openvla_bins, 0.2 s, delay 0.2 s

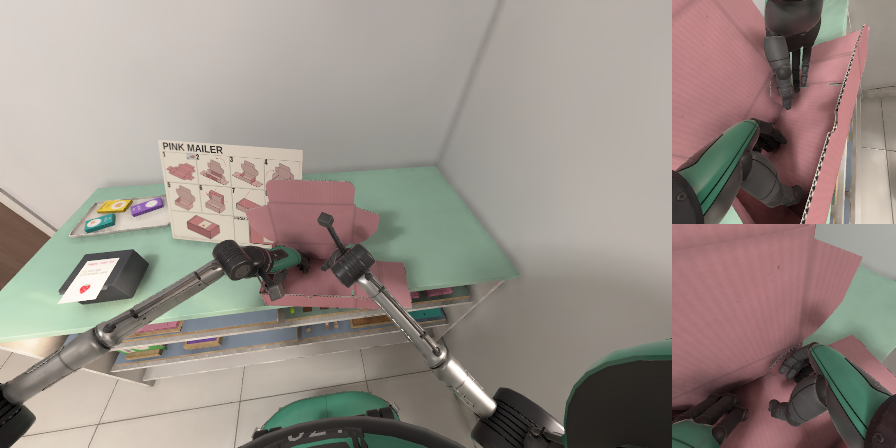R -11 107 618, -54 40 74, 68 -31 66, 41, tips 15 19 124, 21 75 126, 4 75 125, -12 75 122, -28 77 110. L -119 151 618, -1 68 73, -66 54 -51, 66, tips 15 -6 124, 21 -88 125, 4 -87 125, -12 -90 122, -27 -90 109. Base. Head -8 42. Camera 573, 1 -68 -73

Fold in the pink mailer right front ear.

151 131 124 138 109 99 189 128 127 128 128 127 128 128 130 128 128 129 128 128 129 128 128 128 128 128 128 128 181 128 128 128 128 128 128 128 128 128 128 128 128 128 128 128 128 128 128 128 128
